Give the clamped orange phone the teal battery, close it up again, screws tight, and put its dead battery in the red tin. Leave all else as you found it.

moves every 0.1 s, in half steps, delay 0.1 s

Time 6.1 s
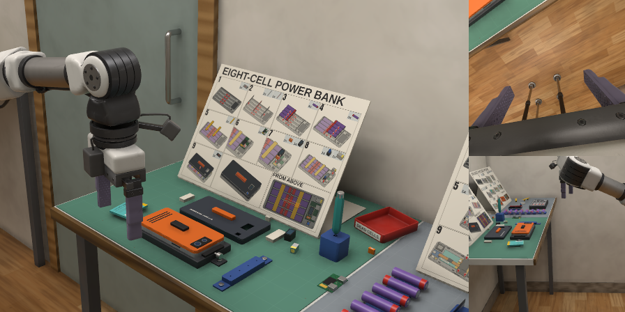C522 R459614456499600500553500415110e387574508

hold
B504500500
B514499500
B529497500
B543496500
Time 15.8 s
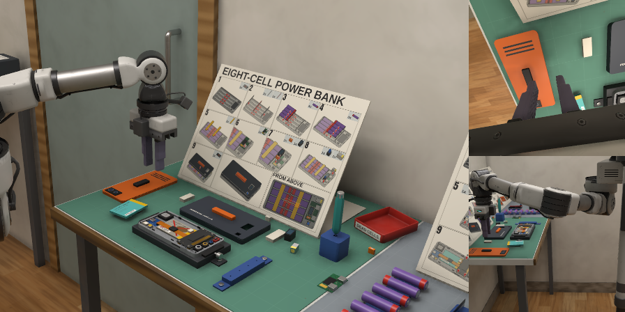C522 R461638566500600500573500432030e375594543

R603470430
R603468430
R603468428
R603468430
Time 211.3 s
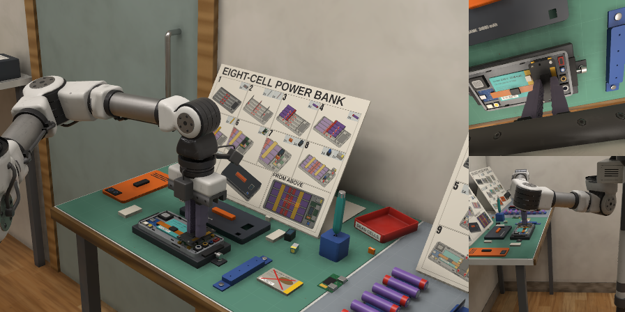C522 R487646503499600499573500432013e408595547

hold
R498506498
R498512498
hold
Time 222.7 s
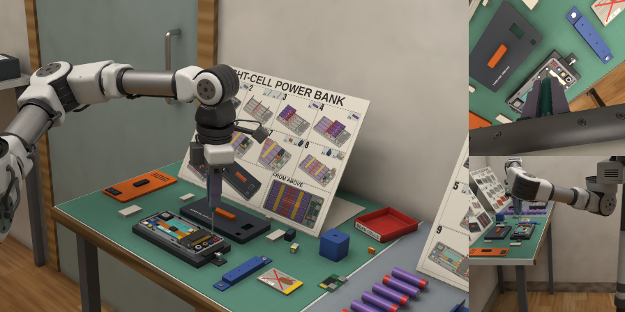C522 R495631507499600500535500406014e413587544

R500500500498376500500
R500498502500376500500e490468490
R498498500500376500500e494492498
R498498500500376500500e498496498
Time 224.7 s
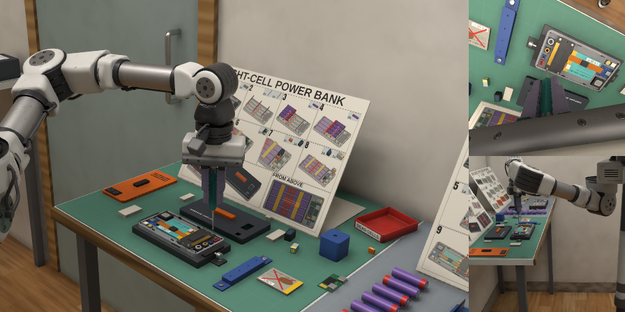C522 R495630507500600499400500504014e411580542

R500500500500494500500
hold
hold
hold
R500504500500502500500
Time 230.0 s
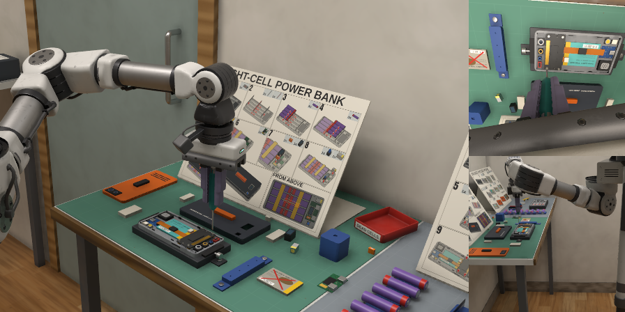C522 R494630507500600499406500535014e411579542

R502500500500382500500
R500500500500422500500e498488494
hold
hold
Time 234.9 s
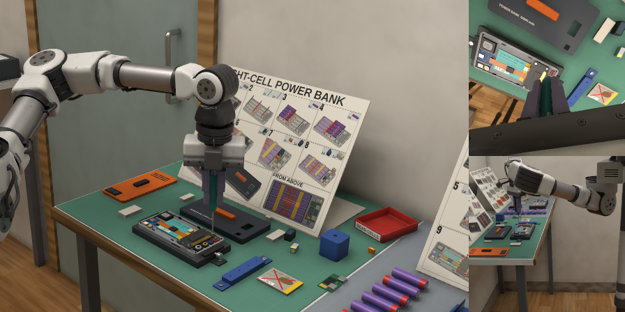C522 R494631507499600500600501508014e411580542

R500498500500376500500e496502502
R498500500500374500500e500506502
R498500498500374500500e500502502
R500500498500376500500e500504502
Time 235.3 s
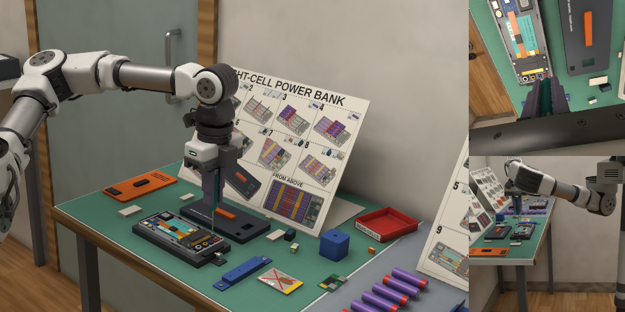C522 R494631507499600499558501582014e411580542

R500498500500376500500e498494498
R500500500500376500500e500500500
R500498500500374500500e500494498
R500500498500376500500e502502500
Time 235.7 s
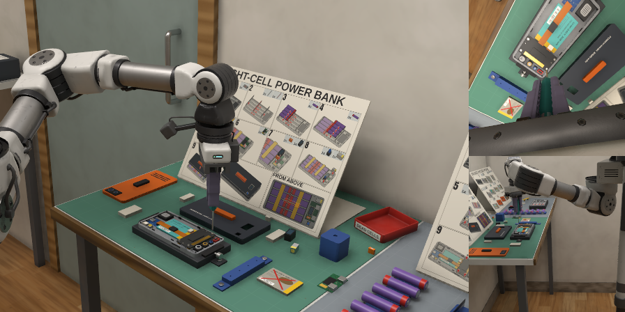C522 R494631507499600499475501597014e411580542

R500500498500376500500e500496498
R500500498500376500500e500494496
R500498500500374500500e502502500
R502498500500382500500e502500500
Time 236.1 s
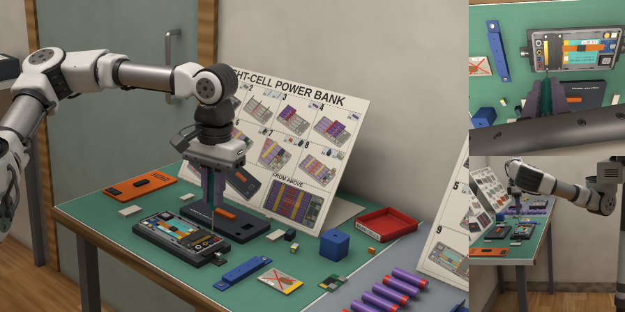C522 R494631507500600499410500544014e411579542

R502498500500424500500
R500500500500468502500
hold
R500500500500500500500
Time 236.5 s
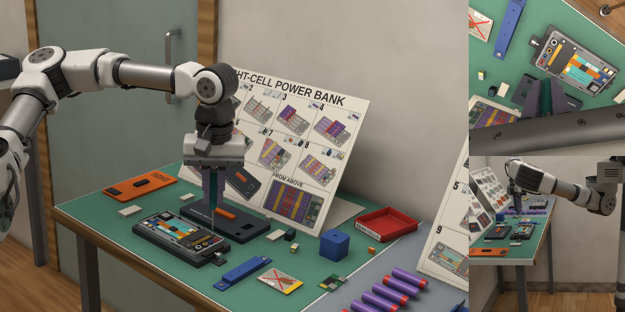C522 R494630507499600499400499499014e411578542

hold
R500502500
R500508500500502500500
R500514500
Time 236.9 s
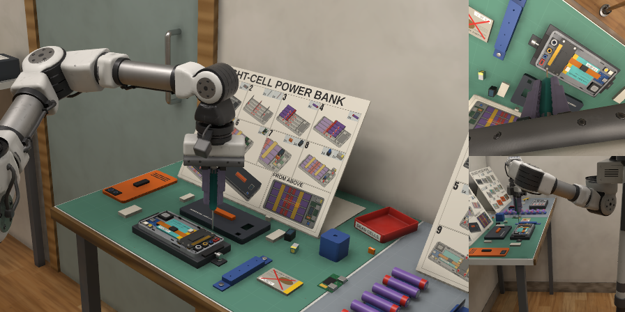C522 R495631507499600499400499500014e411578542

R500512500
R500508500500512500500
R500504500500534500500
R500504500500566500500
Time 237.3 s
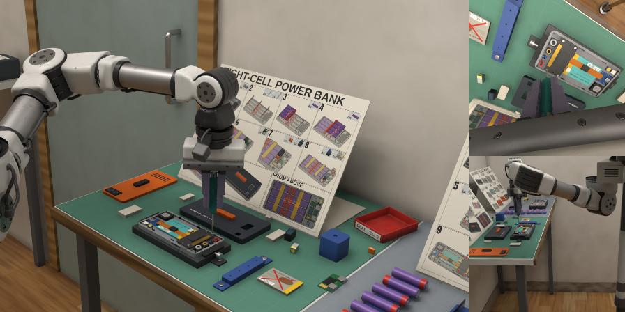C522 R494633507499600499400500506014e411579542

R500502500500598500500e509546514
R500502500500618500500
R500502502500624500500
R500502502498624500500e504524506
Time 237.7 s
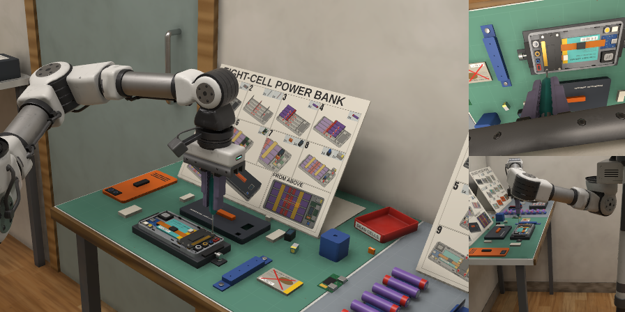C522 R494633507499600500427499568014e413587544

R500502502498624500500e500508502
R500502502500624500500e498506502
R500502502500626498500e496498500
R500502502500626500500
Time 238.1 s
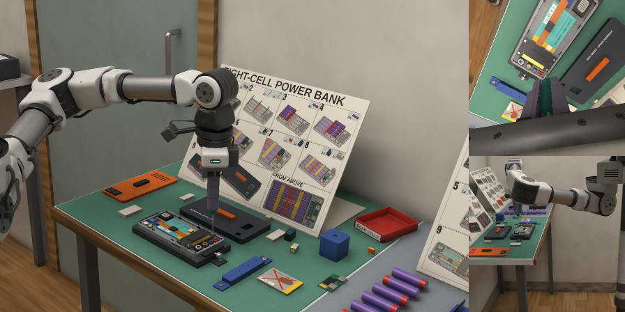C522 R494633507499600499505501600014e414590545

R500502500500624500500e496494500
R502502500500624500500
R502502500500624500500e496494500
R502502500500626500500e500498500
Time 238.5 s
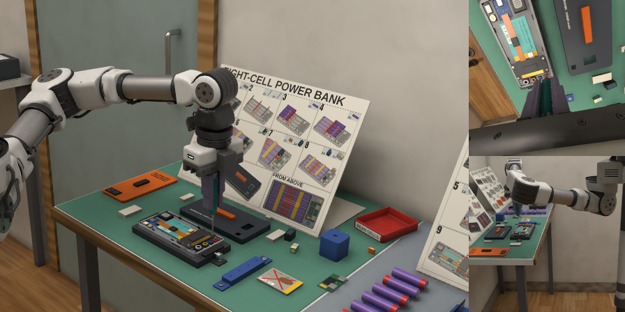C522 R494633507499600499580501560014e414590545

R502502500500626500500e498498500
R502502500500624500500e500500500
R502502500500624500500e500506502
R500502500500624498500e496496500
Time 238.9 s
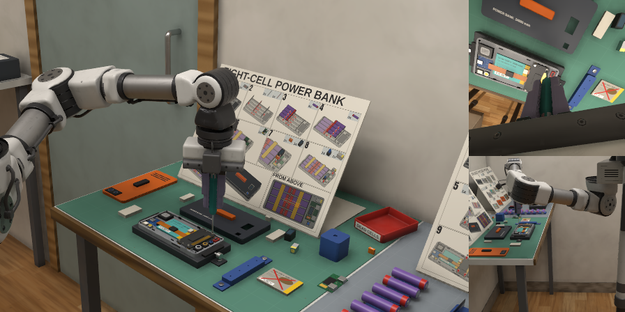C522 R495633507499600499595501468014e414590545

R500502500500626498500
R502502500500626500500e502502500
R502502498502624500500e504498498
R502500498502592500500
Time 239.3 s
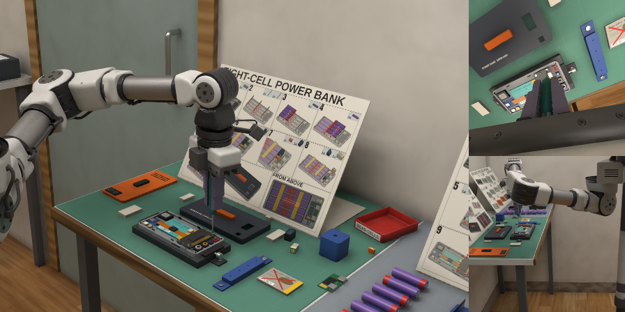C522 R495633507499600499545499411014e414591545

R500494500500538500500
R500492500500474500500
R500490500500420500500
R500494500500388500500
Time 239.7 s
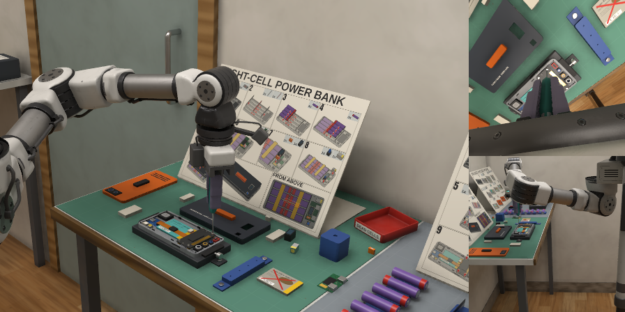C522 R495632507499600500533500406014e414590545

R500496502500376500500e488466492
R498498502500376500500
R498498500500376500500
R498500500500376500500e494486496
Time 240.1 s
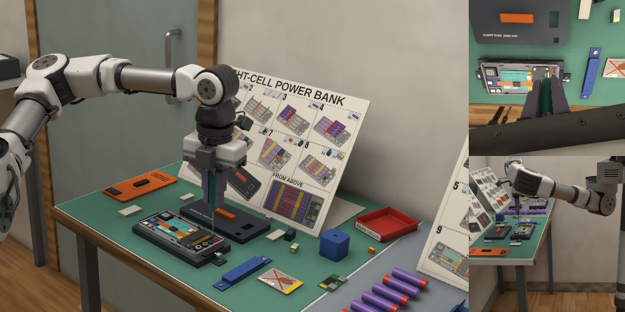C522 R495631507499600500593501463014e412582543

R500500500500376498500e496494498
R500500500500376498500e500506502
R500498500500376500500e498494498
R500498498498376500500e502506502
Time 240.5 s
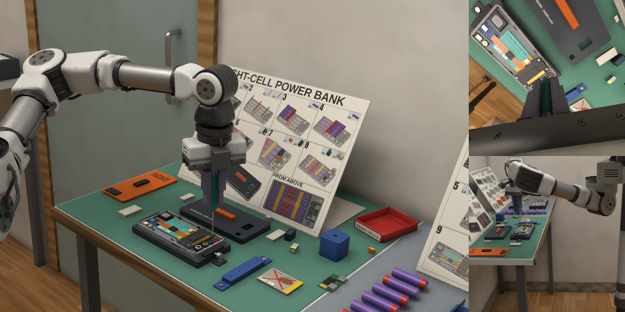C522 R494631507500600500588501547014e411580542

R500500500500374500500e500504502
R498500500500374500500e500506502
R498500498500376500500e500496498
R500498498500376500500e500498500
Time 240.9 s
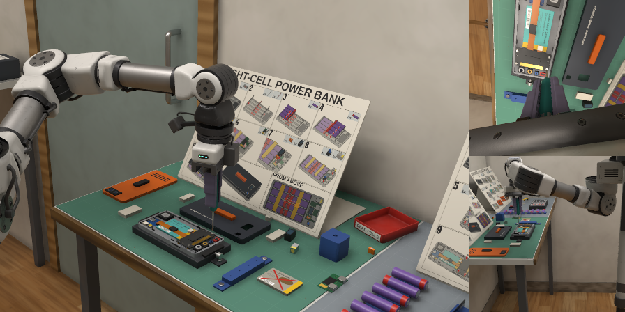C522 R494631507499600499521501598014e411580542

R500498500500376500500e500496498
R500498500500374500500e500500500
R500500500500374500500e500492496
R502500498500376500500e502500500
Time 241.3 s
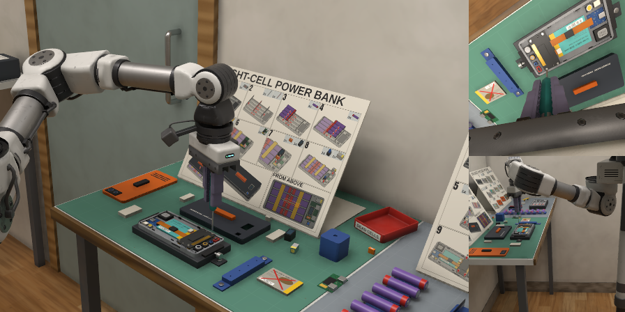C522 R494631507500600499438500579014e411580542

R502500498500376500500e502500500
R502498500500376500500e504510504
R500498500500374500500e502498498
R500500500500400500500
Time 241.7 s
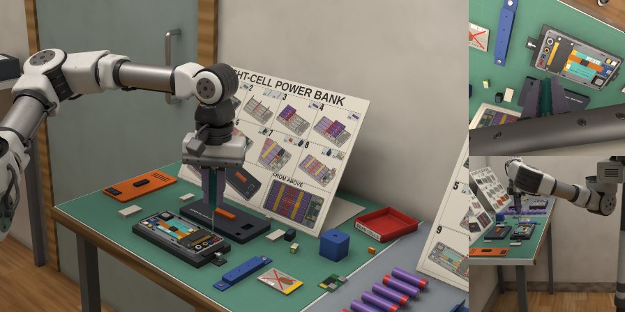C522 R495630507500600499400500504014e411580542

R500500500500448500500
hold
R500500500500498500500
hold
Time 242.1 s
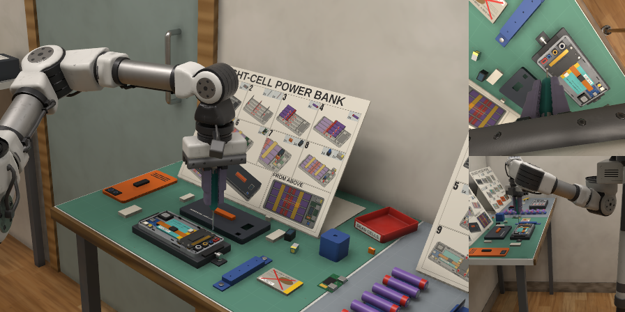C522 R495630507500600499405500470014e411578542

hold
R500506500
R500512500500498502500
R498514500
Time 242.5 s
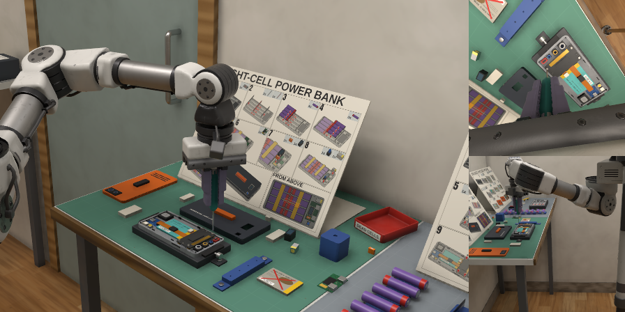C522 R495631507500600500405500470014e411578542

R500510500500502500500
R500506500500522498500
R500504500498548500500
R500502500500582500500
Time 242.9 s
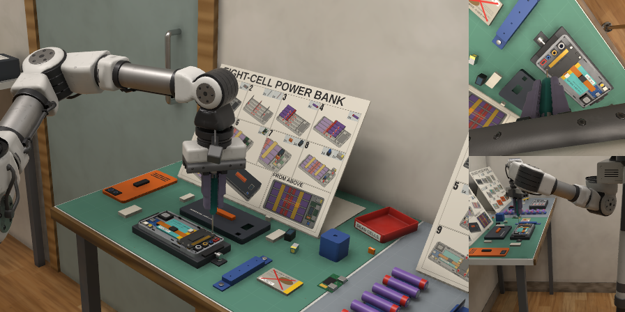C522 R494633507500600500402500478014e411579542

R500502500500610500500e513548515
R498502500500624500500
R500502502498624500500
R500502502498624500500e502520506
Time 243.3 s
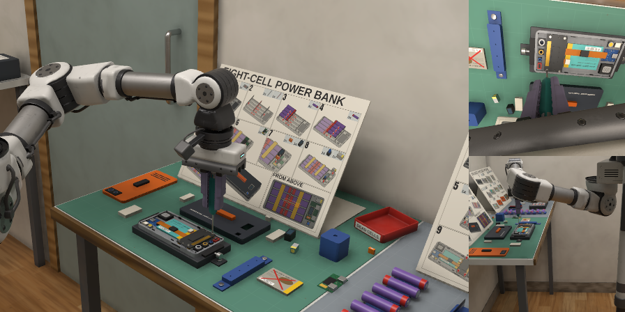C522 R494633507499600500414500551014e413587544

R500502502500626500500e500508502
R500502500500626500500e500500500
R500502500500624500500e498500500
R500502502500624500500
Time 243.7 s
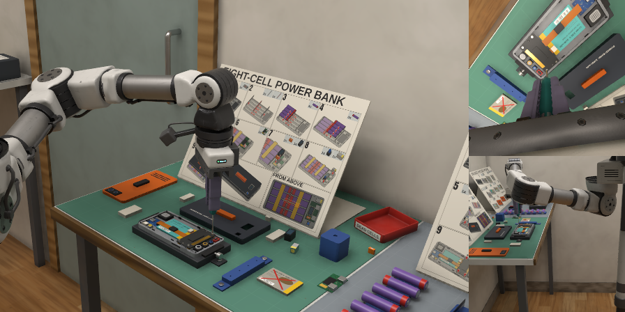C522 R494633507499600499484501599014e414590545

R500502502500624500500e498498500
R500502502500626500500
R500502500500626500500e496488498
R500502500500624500500
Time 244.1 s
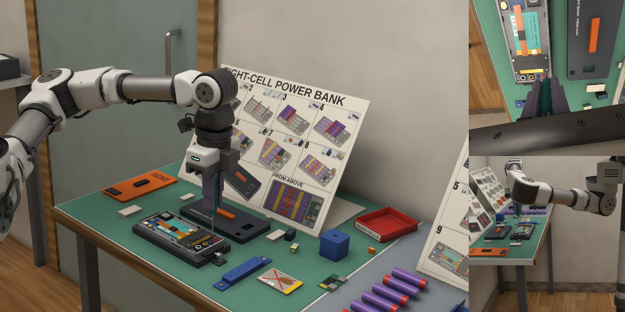C522 R494633507500600499565501576014e414590545

R502502500500624500500e500494498
R502502500500624500500e504498498
R502502500500626500500
R502502500500626500500e498502502
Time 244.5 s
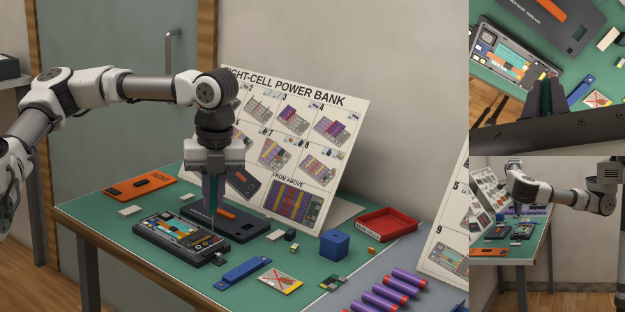C522 R494633507499600499600501499014e413589545

R502502500500624500500
R500502500500624500500e498492498
R500500500500616500500e500494498
R500498500
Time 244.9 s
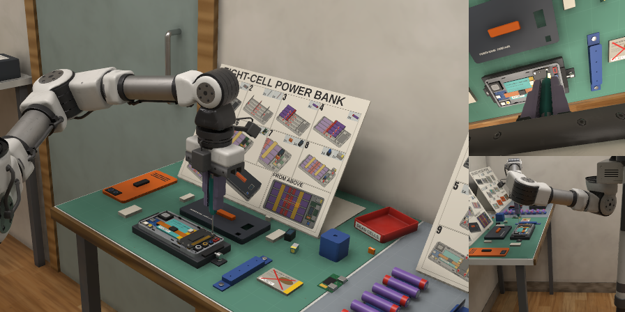C522 R495633507499600499564500423014e414591545

R500494500502506500500
R500490500502444500500
R500490500500402500500
R500494500500380500500e490472494
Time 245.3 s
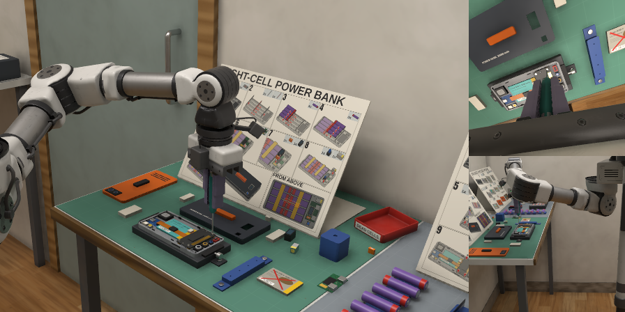C522 R495632507499600500568500427014e414588545

R498498500500376500500
R498500500500376500500
R498500500500376500500e492480494
R500498500500376498500e494488496
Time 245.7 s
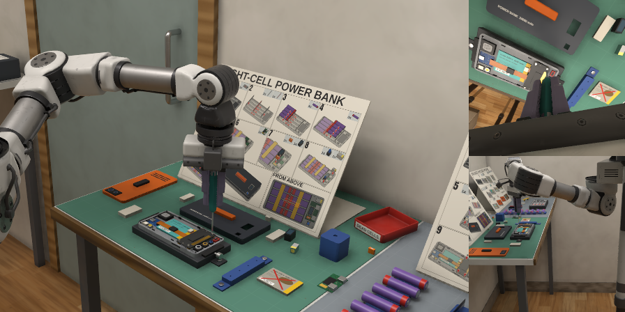C522 R494631507499600500600501505014e412581543

R500500500500376498500e498504502
R500498500500374500500e498498500
R500498498500374500500e502506502
R500498500500376500500e500496498
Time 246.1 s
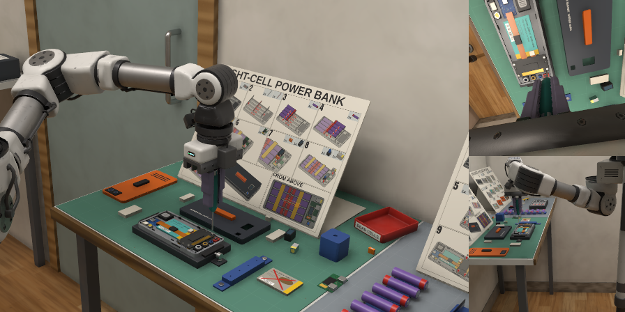C522 R494631507499600499560501580014e411580542

R500500500500376500500e500504502
R500500500500376500500e498494498
R500500498500376500500e500500500
R500498498500376500500e498494498
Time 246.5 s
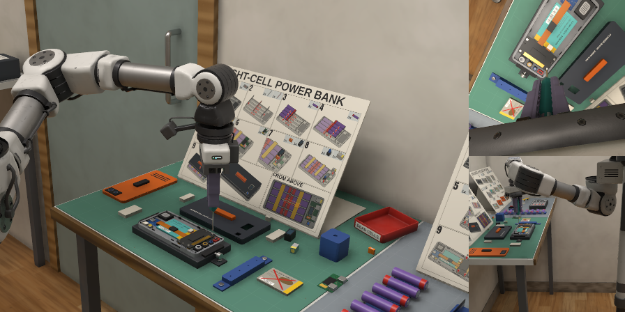C522 R494631507499600499478500598014e411580542

R500498498500374500500e502504502
R500500500500374500500e500498500
R500500500500376500500e500496498
R500500500500376500500e504500498
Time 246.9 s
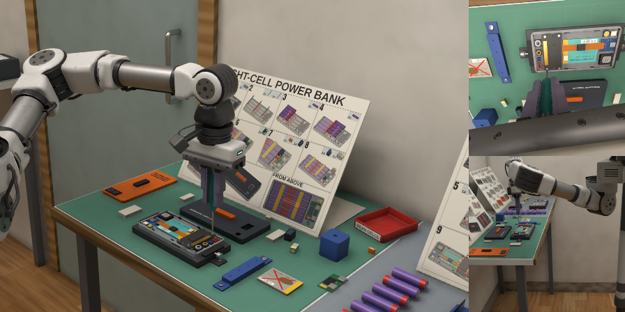C522 R494631507500600499411500546014e411580542

R502498500500374500500e504510502
R502498500500374500500e504502500
R502500500500384500500
R500500500500424500500
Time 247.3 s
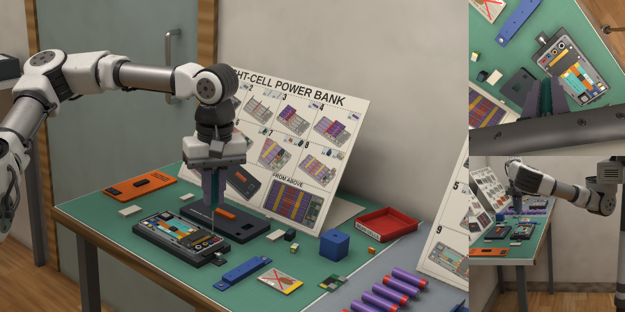C522 R495631507500600499408499461014e411580542

R500500500500468500500
hold
R500500500
hold
hold
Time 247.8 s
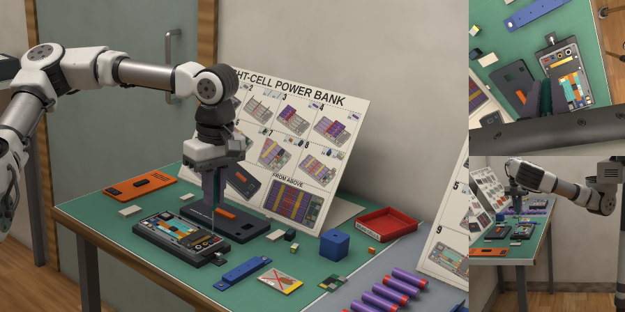C522 R495631507500600499419499441014e411577541

R500506500
R500512500
R500512500
R500510500500502500500
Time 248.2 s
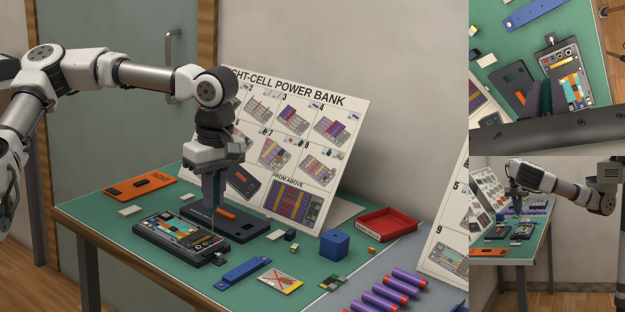C522 R495632507500600500419499441014e411577541

R500506500500522500500
R500504500500548500500e506526510
R500502500500582500500
R500502500500608500500
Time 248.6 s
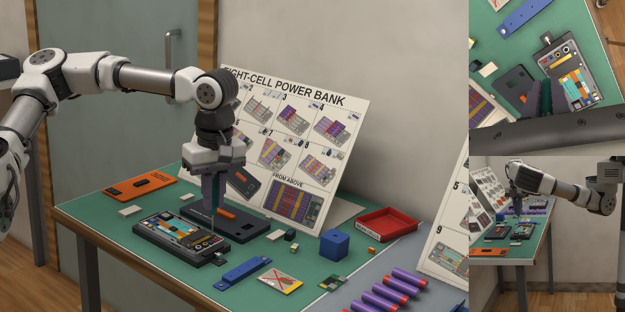C522 R495633507499600500408499460014e411579542

R500502500498620500500
R500502500498622500500e511550512
R498502500500624500500
R498502500500624500500e502516504
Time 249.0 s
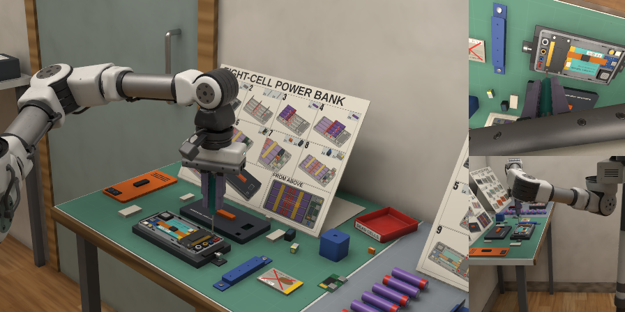C522 R494633507499600499409499541014e413588545

R498502502500624500500
R500502502500624500500e498492498
R500502502500622500500e498498500
R500502502500622500500e498492498
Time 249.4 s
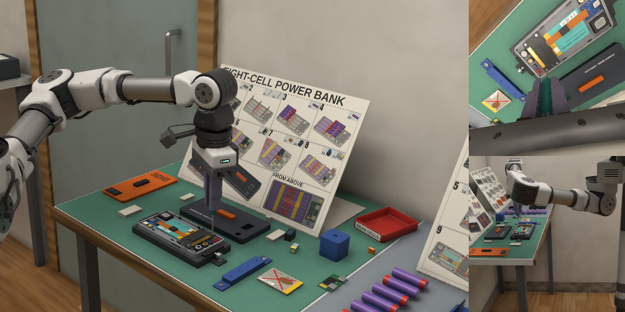C522 R494633507500600499472500596014e414591545

R500502502500622500500e500500500
R500502502500624500500e500502500
R500502502500624500500e500496498
R500502502500624500500
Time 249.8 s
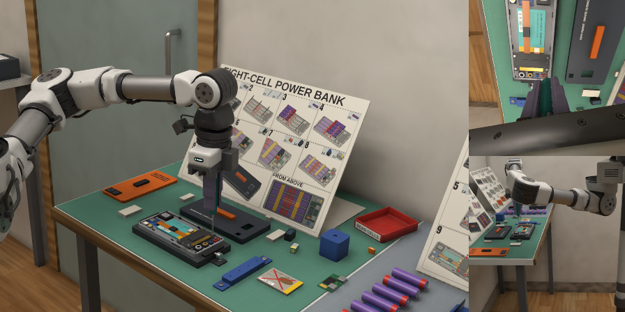C522 R494633507500600499554501584014e413590545

R502502500502622500500e502494498
R502502500502622500500
R502502500500624500500e502500500
R502502500500624500500e500498500
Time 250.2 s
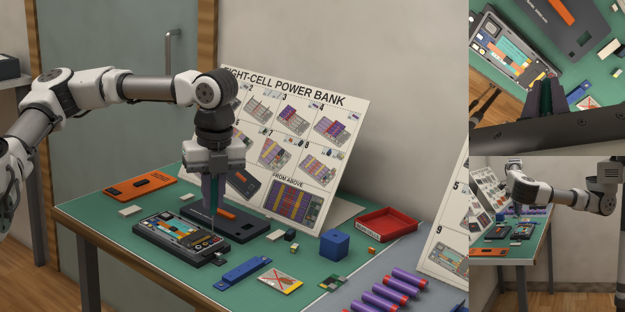C522 R494633507500600499599501515014e414590545

R502502500500624500500e502502500
R500502500500616500500e498494498
R500502500500578500500
R500502500
